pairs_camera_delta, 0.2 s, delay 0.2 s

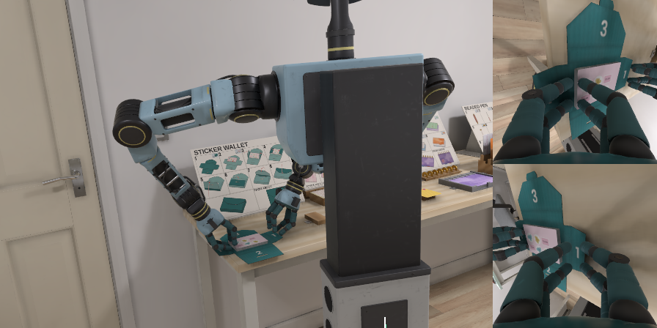R 98 214 1368, -42 91 -2, 81 38 44, 11, tips 19 -12 131, 19 15 132, -19 15 132, -19 -12 131. L -56 251 1305, 56 73 39, 72 -67 20, 6, tips 19 12 131, 19 -11 131, -19 -10 131, -19 12 131. Base. Camera 1350, -8 -97 -22

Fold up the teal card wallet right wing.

R: position x=-12 y=-9 z=-7 rotation rx=-0.1 ry=-0.1 rz=+0.3 grip=-6 thumb thumb_x=+0 thumb_y=+0 thumb_z=+0 index index_x=+0 index_y=-6 index_z=-2 middle middle_x=+0 middle_y=-7 middle_z=-2 ring ring_x=+0 ring_y=+0 ring_z=+0 | L: position x=+1 y=+2 z=+1 rotation rx=+0.0 ry=+0.1 rz=-0.1 grip=+9 thumb thumb_x=+0 thumb_y=+0 thumb_z=+0 index index_x=+0 index_y=-9 index_z=+3 middle middle_x=+0 middle_y=-9 middle_z=+3 ring ring_x=+0 ring_y=+0 ring_z=+0 | base forward=+0 left=+0 turn_left=+0.0
